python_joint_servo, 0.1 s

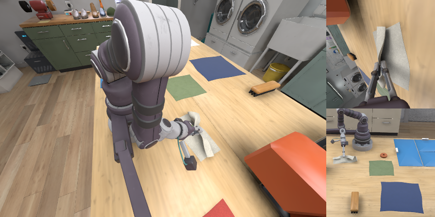R joints 69 56 -13 134 -60 -10 -3, 203 -138 42, 74 8 -67, -66 -7 -74, 2. Camera 27 -268 382, 22 60 -77, 94 -35 0
arm.servo_j([1.213, 0.981, -0.220, 2.341, -1.039, -0.181, -0.055])
arm.gripper.move(0.002)

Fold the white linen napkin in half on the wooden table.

arm.servo_j([1.218, 1.101, -0.312, 2.309, -1.180, -0.180, -0.165])
arm.gripper.move(0.025)
